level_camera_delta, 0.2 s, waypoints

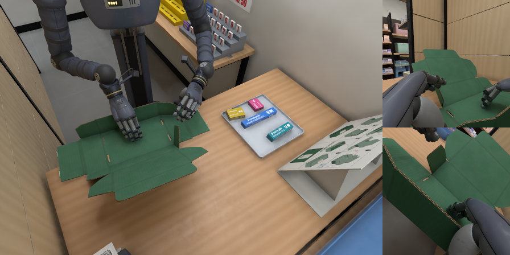R -204 726 554, 8 99 -12, 55 -15 -82, 96, tips 16 -8 123, 21 105 124, 4 107 125, -13 107 122, -28 103 103. L -36 658 587, -65 59 -49, -16 52 84, 96, tips 16 13 122, 21 -104 125, 4 -106 125, -13 -106 122, -28 -103 103. Base. Camera 734, 3 79 61, 100 -4 0

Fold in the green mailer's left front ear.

R499515501506500504499t500497500i500500500m500496502r500499500l500501499 L498496472498497499500t498498501i500498499m500500500r500500499l500499499 B500500500
